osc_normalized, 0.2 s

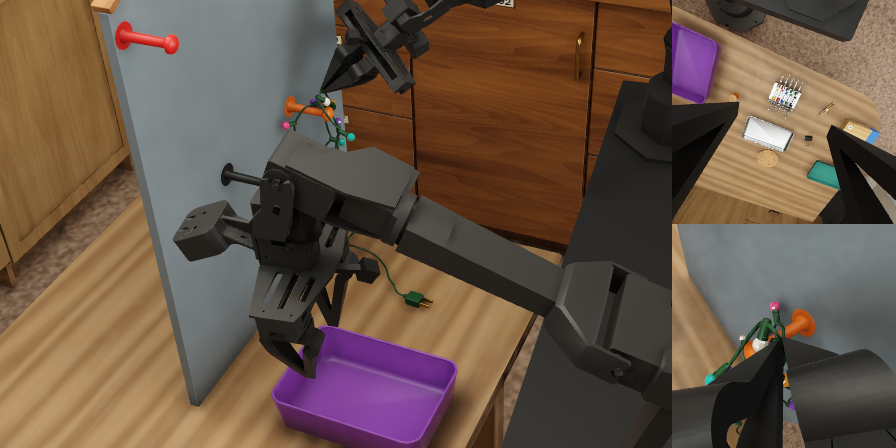R 531 -130 335, 69 34 -63, 71 -44 54, 2. L 301 469 455, -1 -3 -100, -5 100 -3, 66. Camera -32 1136 1177, 32 -72 -62, -93 -35 -8

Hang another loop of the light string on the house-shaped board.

[0.096, -0.031, -0.035, -0.004, 0.007, -0.004, 1.00, 0.000, 0.000, 0.000, 0.000, 0.000, 0.000, -1.00]
